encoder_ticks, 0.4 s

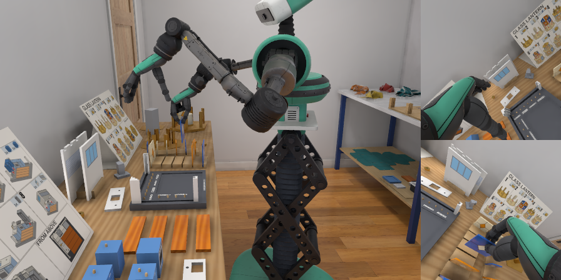R joints 79 6 -86 103 42 -92 83, 401 138 189, 0 0 -100, 98 18 0, 0, tips 15 40 124, 24 53 125, 7 54 125, -10 38 58, -22 42 51. L joints 5 67 32 117 67 -97 19, 398 447 337, -1 0 -100, -99 -14 1, 96, tips 15 12 123, 21 -106 124, 4 -106 125, -13 -107 122, -28 -104 102. Torso joints 372. Base. Camera -20 1393 513, 23 -93 -30, -97 -23 -2
2949,2120,1075,3220,2525,1005,2992,0,15,40,124,24,53,125,7,54,125,-10,38,58,-22,42,51,2106,2814,2410,3377,2810,940,2268,96,15,12,123,21,-106,124,4,-106,125,-13,-107,122,-28,-104,102,372,0,0,2048

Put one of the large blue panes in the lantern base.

2964,2125,1099,3229,2545,986,2979,0,17,59,115,22,45,122,5,46,121,-10,38,58,-22,42,51,2106,2814,2410,3378,2810,940,2268,96,15,12,123,21,-106,124,4,-106,125,-13,-107,122,-28,-104,102,373,0,0,2048
